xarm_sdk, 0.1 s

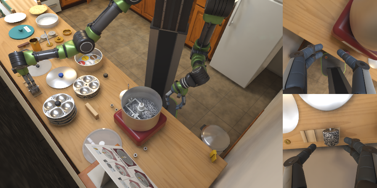R 439 -768 104, 0 0 -100, 56 83 0, 72, tips 0 -45 146, 12 44 147, -12 44 147. L 402 119 134, 33 -10 -94, -13 -99 6, 36, tips 0 27 146, 12 -26 146, -12 -26 147. Base. Camera 1082 37 1064, -60 -10 -79, -22 97 5
right.set_servo_cartesian([438.5, -768.4, 103.5, 179.9, 0.2, 146.3])
right.set_gripper_position(483)
right.move_thumb(0.0, -44.9, 145.7)
right.move_index(11.5, 44.0, 146.7)
right.move_middle(-11.5, 43.6, 146.6)
left.set_servo_cartesian([401.8, 119.2, 133.8, 176.6, -19.6, -6.2])
left.set_gripper_position(246)
left.move_thumb(0.0, 27.4, 145.5)
left.move_index(11.5, -26.2, 146.3)
left.move_middle(-11.5, -26.0, 146.7)
base.move(0.0, 0.0, 0.0)

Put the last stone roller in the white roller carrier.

right.set_servo_cartesian([439.2, -764.4, 74.7, 179.9, 0.2, 146.8])
right.set_gripper_position(482)
right.move_thumb(0.0, -44.7, 145.9)
right.move_index(11.5, 44.3, 146.7)
right.move_middle(-11.5, 43.5, 146.6)
left.set_servo_cartesian([401.8, 119.3, 133.7, 176.6, -19.6, -6.2])
left.set_gripper_position(247)
left.move_thumb(0.0, 27.5, 145.5)
left.move_index(11.5, -26.6, 146.2)
base.move(0.0, 0.1, 0.0)
